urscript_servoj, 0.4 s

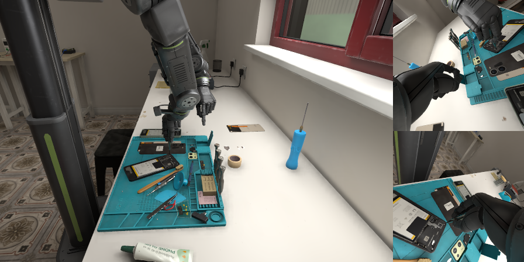R joints 49 54 -114 92 -69 25 89, 281 -225 824, -2 -7 -100, -19 98 -6, 0, tips 10 33 104, 20 45 105, 5 46 105, -8 35 49, -18 35 44. L joints 58 -2 -120 53 114 -18 -45, 421 -119 842, -6 0 -100, -13 99 1, 0, tips 28 -65 79, 24 -89 104, 5 -33 54, -8 -32 49, -18 -31 46. Torso joints 924. Base. Camera 189 -866 1180, 24 86 -45, 96 -26 2
servoj([0.8619, 0.9467, -1.9822, 1.5991, -1.2063, 0.4279, 1.5561]) # right
rq_move(254) # right
set_thumb([0.010, 0.033, 0.104]) # right
set_index([0.020, 0.045, 0.105]) # right
set_middle([0.005, 0.046, 0.105]) # right
set_ring([-0.008, 0.035, 0.049]) # right
set_little([-0.018, 0.035, 0.044]) # right
servoj([1.0202, -0.0413, -2.0993, 0.9242, 1.9868, -0.3174, -0.7829]) # left
rq_move(255) # left
set_thumb([0.028, -0.065, 0.079]) # left
set_index([0.024, -0.089, 0.104]) # left
set_middle([0.005, -0.033, 0.054]) # left
set_ring([-0.008, -0.032, 0.049]) # left
set_little([-0.018, -0.031, 0.046]) # left
set_torso([0.924])
set_base([0.000, 0.000, 0.0000])

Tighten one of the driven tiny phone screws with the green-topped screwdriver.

servoj([0.8558, 0.9511, -1.9813, 1.6013, -1.2023, 0.4121, 1.5684]) # right
rq_move(255) # right
set_thumb([0.013, 0.041, 0.102]) # right
set_index([0.019, 0.042, 0.104]) # right
set_middle([0.005, 0.043, 0.104]) # right
set_ring([-0.009, 0.035, 0.048]) # right
set_little([-0.018, 0.034, 0.044]) # right
set_index([0.024, -0.092, 0.102]) # left
set_base([0.000, 0.000, -0.0002])
